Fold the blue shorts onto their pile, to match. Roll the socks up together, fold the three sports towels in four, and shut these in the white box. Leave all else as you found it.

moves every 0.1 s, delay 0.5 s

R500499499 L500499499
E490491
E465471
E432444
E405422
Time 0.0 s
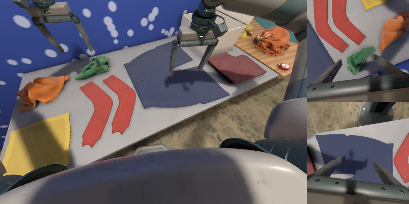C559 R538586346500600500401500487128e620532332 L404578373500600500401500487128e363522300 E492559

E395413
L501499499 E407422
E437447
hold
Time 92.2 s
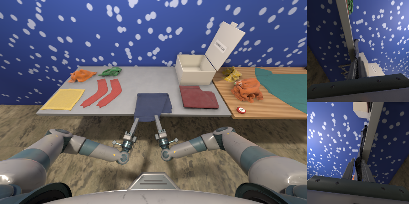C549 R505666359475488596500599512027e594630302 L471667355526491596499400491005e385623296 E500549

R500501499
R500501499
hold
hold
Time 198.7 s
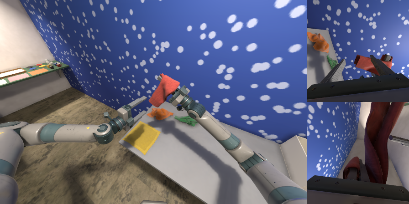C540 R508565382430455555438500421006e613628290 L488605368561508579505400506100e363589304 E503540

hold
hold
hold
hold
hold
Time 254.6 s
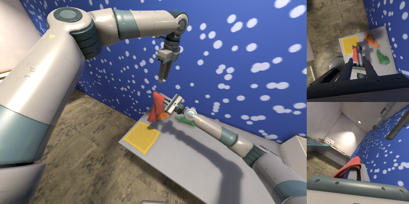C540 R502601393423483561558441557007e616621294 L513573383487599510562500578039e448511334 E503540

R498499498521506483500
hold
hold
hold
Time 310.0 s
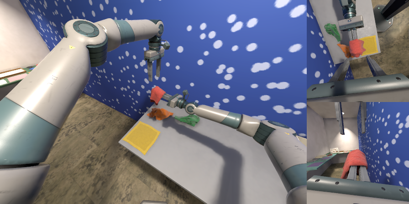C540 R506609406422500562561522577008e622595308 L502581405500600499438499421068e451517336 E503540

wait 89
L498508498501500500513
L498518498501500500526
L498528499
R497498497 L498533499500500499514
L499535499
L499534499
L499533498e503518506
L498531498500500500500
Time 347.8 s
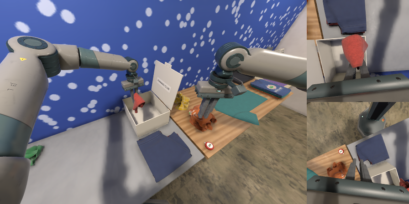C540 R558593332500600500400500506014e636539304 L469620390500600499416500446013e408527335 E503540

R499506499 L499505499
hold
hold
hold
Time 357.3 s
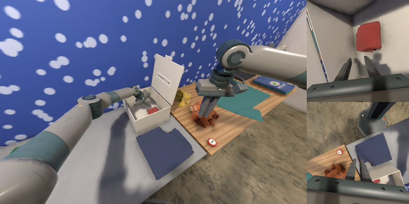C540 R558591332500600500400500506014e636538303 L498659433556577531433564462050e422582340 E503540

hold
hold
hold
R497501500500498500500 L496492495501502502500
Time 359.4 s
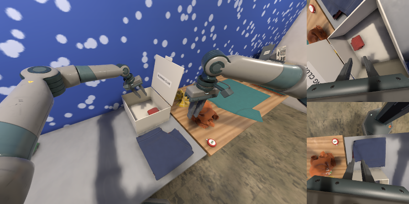C540 R548600339497600502405498468024e629545312 L479623414538590521408540496044e397547335 E503540

R487509507501485501500 L496499478503519505500
R486509507501485501504 L496499477503520504500
R486510508501485501500 L495500476503520504500
R486510508501486501500 L496500476502520505500
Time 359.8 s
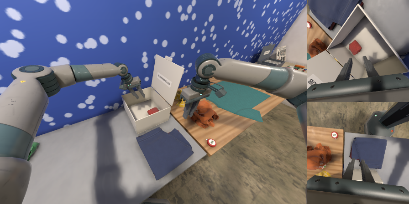C540 R543603342497600502412498452024e625548315 L476623407537592516407534516044e394547334 E503540

R486510508501485501500 L497499476503521505500
R486510508501485501503 L497499476503521505500
R487509508502485501500 L497499476503521505500e499496499
R486509507502486501500 L498499476503521505500
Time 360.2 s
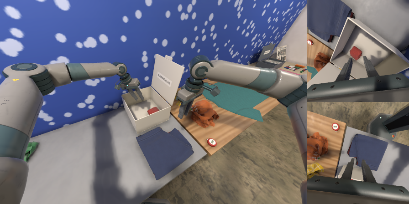C540 R538606345495600502423497436029e621550318 L474622400535593511412528539044e391545332 E503540

R487509507502486501500 L498499476503521505500
R487509507501486500503 L498500476503521505500
R487509507501486500500 L498500477502521505500
R487509507501487501500 L499500477502520505500
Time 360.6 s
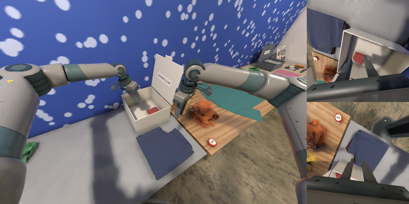C540 R533610349494600502436497423032e617553321 L473622391531595506424521561044e389544331 E503540

R488508507501487501500 L499499478503520505500
R489508507501487501503e491504505 L499499478503519505500
R489508506501488501500 L499499479503518504500e501495500
R489507505501488501500 L499499480502518504500
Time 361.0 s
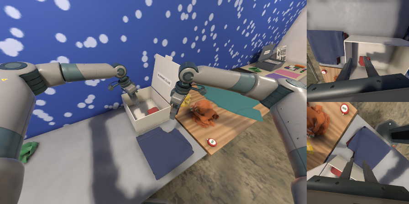C540 R528613352493600502451498413035e613556324 L472622383526596503442514580044e388543330 E503540

R489506505501489501500 L499499481502517504500
R490507505501489500500 L499500482502516504500
R492507505501490500500 L499500482502515504500
R492506504501491500504 L499499484502514503500
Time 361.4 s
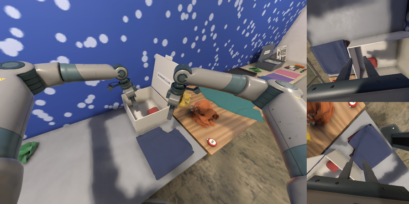C540 R523617355491600501468498405038e609557326 L472622375520598500465507593044e387541329 E503540

R493505504501492501500 L499499485502513503500
R493504503501493501503 L499499486502512503500
R494503503501493501500 L500499488501511503500
R495503502501494500500 L500499490501509502500
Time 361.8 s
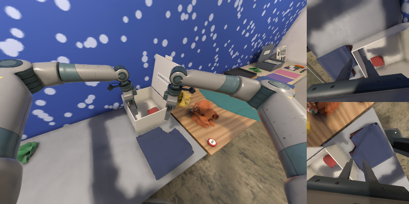C540 R520620357491600501480499402038e606559327 L471622369516599499483503598044e387540329 E503540

R497502501 L500499493
hold
L500499498500501500500
R500499499
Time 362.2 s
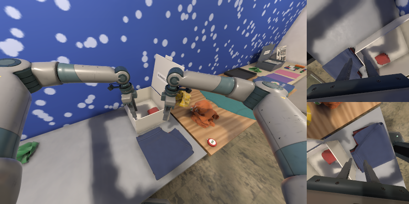C540 R517622359490599501490500401044e603561328 L471623364512599500499501600044e387539329 E503540

hold
hold
hold
R501499499
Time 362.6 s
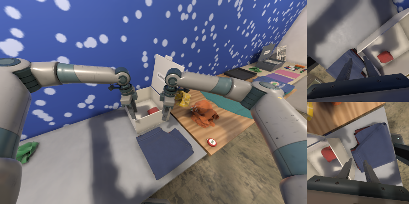C540 R516623359490599501494500400044e602561329 L471623362511599500505500600044e387539329 E503540

L501500499
R502499499
hold
L501499499
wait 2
B499501500
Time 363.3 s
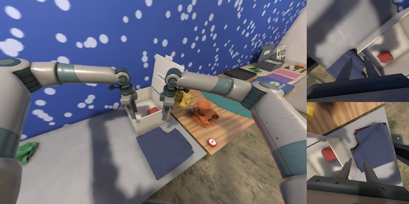C540 R516623359490599501494500400044e603561329 L471623362511599499506500600044e387539329 E503540

B497505502
B495510504
B492514506
B489519508
B486524511
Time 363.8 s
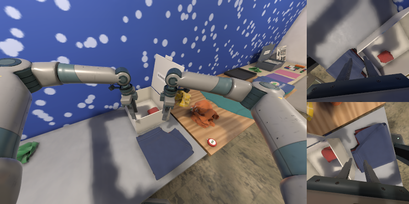C540 R516623359490599501494500400044e603561329 L471623362511599499506500600044e387539329 E503540

B484529512
B481533514
B478537516
B476541518
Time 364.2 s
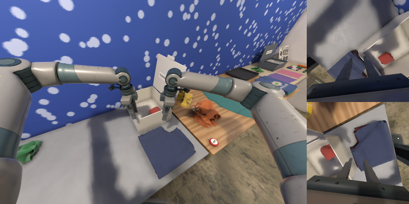C540 R516623359490599501494500400044e600561328 L471623362511599499506500600044e385539328 E503540

B474545520
B472548521
B470551522
B468554523
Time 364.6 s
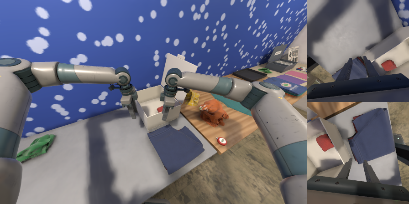C540 R516623359490599501494500400044e602561328 L471623362511599499506500600044e387539329 E503540

B467556525
B465558526
B464560527
B463562527
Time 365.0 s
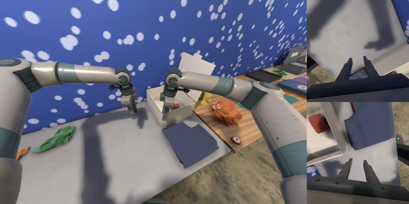C540 R516623359490599501494500400044e599561328 L471623362511599499506500600044e383539326 E503540

B463563528
B462564528
B462564528
B462564528
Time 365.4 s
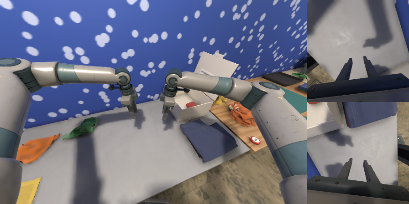C540 R516623359490599501494500400044e598561328 L471623362511599499506500600044e382539326 E503540

B462564528
B462563528
B463562527
B464561526
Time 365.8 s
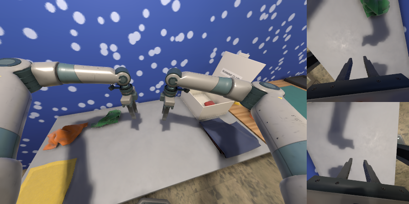C540 R516623359490599501494500400044e598561328 L471623362511599499506500600044e382539326 E503540

B465559526
B467556525
B468554524
B470551522
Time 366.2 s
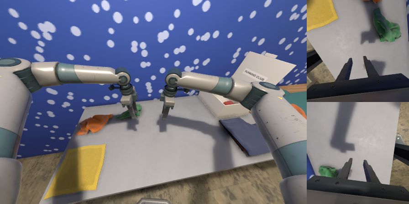C540 R517623359490599501494500400044e598561328 L471623362511599499506500600044e383539326 E503540

B472548521
B474544519
B476541518
B479537516
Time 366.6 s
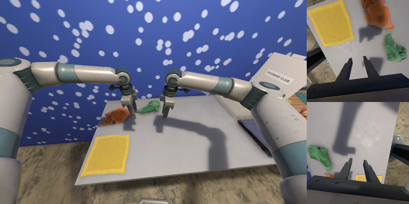C540 R517623359490600501494500400044e599561328 L471623362511599499506500600044e384539327 E503540

B481533514
B483528512
B486524511
B489519509
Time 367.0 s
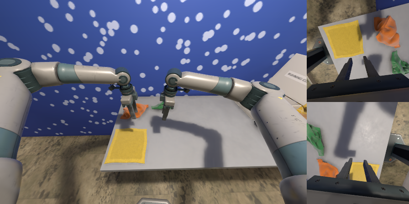C540 R517623359490600501494500400044e600561328 L471623362511599499506500600044e385539327 E503540

B492514506
B495509504
B498505502
hold
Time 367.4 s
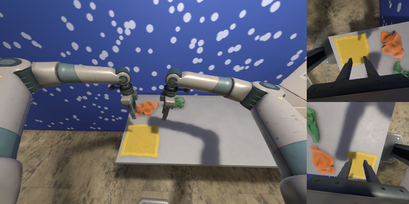C540 R517623360490600501494500400044e602561329 L472623362511599499506500600044e386539328 E503540

hold
hold
hold
hold
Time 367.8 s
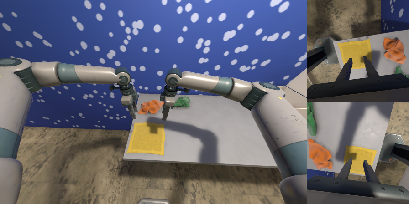C540 R517623360490600501494500400044e603561329 L472623363511599499506500600044e388540330 E503540

hold
hold
hold
E497509
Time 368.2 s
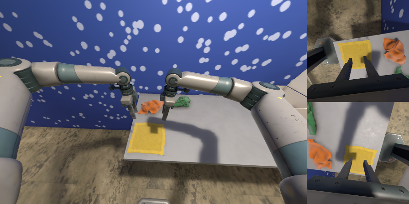C540 R516623359490599501494500400044e602561329 L471623362511599499506500600044e387539329 E503540

E491525
E487537
E489533
hold
hold
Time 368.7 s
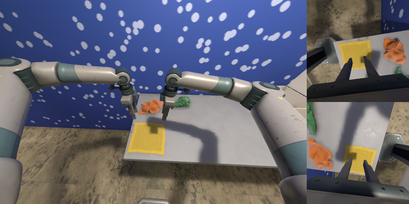C540 R516623359490599501494500400044e603561329 L471623362511599499506500600044e387539329 E503540

hold
hold
hold
hold
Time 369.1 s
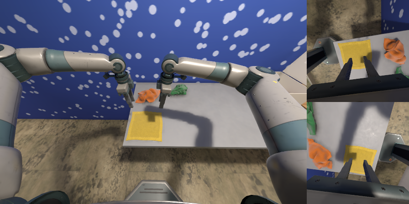C548 R511620361490599500499500400044e598558335 L465620362511599500501500600044e383537325 E500548

R499509498 L500509498
R498519497 L500519496
R497530495 L499530495
R497535495 L499536495
R496541494500499500500 L498541494
R495544494 L498544494500499500500e503525504
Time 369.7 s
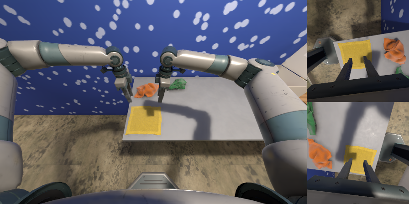C549 R510620362490599500499500400044e598558335 L465620362511599500501500600044e382537325 E500549

R495547494 L498546493e502524503
R495547494 L498547494e504525504
R495547494 L499547493
R495545494500499501500 L499545494
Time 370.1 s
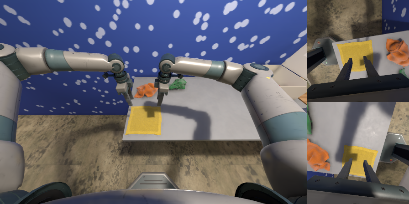C549 R508633360490599500499500400044e597566335 L464633361511599500501500600044e382544326 E500549

R496542495 L499542494
R497538495 L499538495
R498532496e494516497 L499531496
R499526497 L500525497501499500500
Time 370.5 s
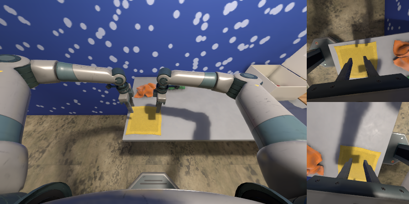C549 R507648359490600500500500400044e594577334 L463648359511599499500501600044e383553327 E500549

R500519498 L500519498
R500515499 L500516499
R500512499 L500512499
R500510499 L500510499e504503502
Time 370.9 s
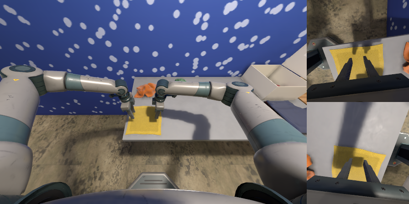C549 R505663357489599499501499400044e592585332 L463664357511599499500501600044e384562327 E500549

R500507499 L500507499e506503503
R501505499 L500505499
hold
hold
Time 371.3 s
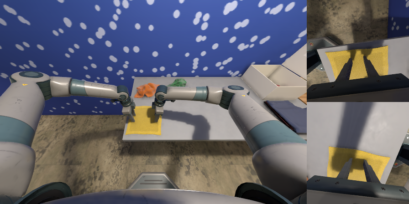C549 R505671357489599500501500400044e592588331 L463671357511599500499500600044e385567327 E500549

R501504499500500500490 L500504499500500500490
R501504499500500500490 L500504499500500500490
L500504499500500500503
R501504499500500500503
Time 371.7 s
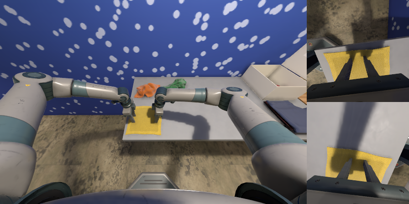C549 R505673357489599500501500400044e591589332 L462673358511599500499500600044e386567328 E500549

R501504499500500500495 L500504499500500500490
R501504499500500500490 L500504499500500500490
hold
R501504500500500500503 L500504499500500500503
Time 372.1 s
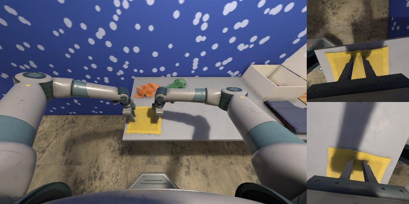C549 R505673357489599500501500400035e591589332 L462673358511599501499500600037e386567328 E500549

R501504500500500500496 L500504499500500500496
hold
R501504499500500500494
hold
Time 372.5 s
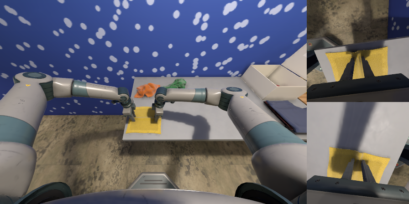C549 R505673357489599500501500400028e591589332 L462673358511599501499500600028e386567328 E500549

R501504499500501500492 L500504498499500500490
L500504498499500500490
L500504499500500500503
R501504499500500500500
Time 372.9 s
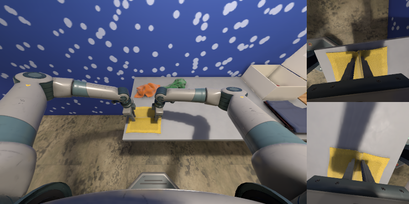C549 R505673358489599500501500400024e591589332 L462673358511599501499499600025e386567328 E500549

R501504499500500500494 L500504498500500500496
hold
hold
hold
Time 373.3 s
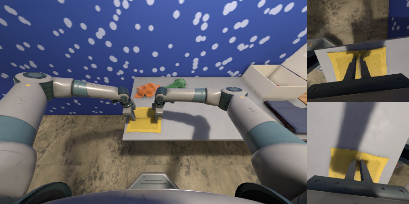C549 R505673358489599500501500400016e591589332 L462673358510599500499500600015e386567328 E500549

R501504499500500500494 L500504499500500500494
R501504499500500500494 L500504499500500500494
hold
hold
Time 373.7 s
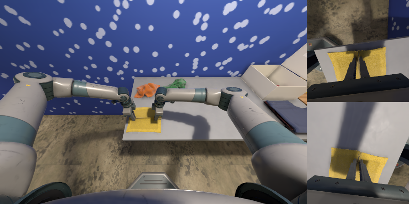C549 R505673358489599500501500400012e591589332 L463673358510599500499500600012e386567328 E500549

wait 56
R501500501 L500500500
R501495502 L500496501
R501490504500500500490 L500491503
R501485505 L500486504
R501482505 L500482505500500500490
R500481504 L500480505
